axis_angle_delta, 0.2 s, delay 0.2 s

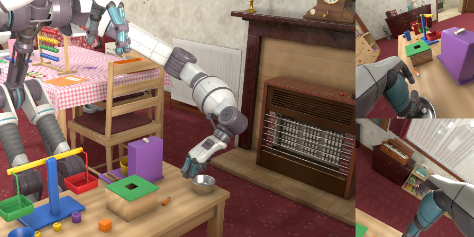R 774 -166 602, 0 0 -100, 100 0 0, 119, tips 21 -14 152, 30 130 154, 6 130 155. L 741 230 74, -27 -2 -96, -6 100 0, 11, tips 24 -36 133, 26 -80 135, 9 -54 93. Camera 1651 -809 784, -65 68 -33, 71 70 3

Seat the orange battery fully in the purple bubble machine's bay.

right position: 0.0 0.0 0.0
left position: -0.7 -4.0 0.2; rotation: -0.02 -0.32 -0.95 27.2; gripper: 1.0; thumb: 0.0 0.0 0.0; index: 0.0 0.1 0.0; middle: 0.0 0.0 0.0
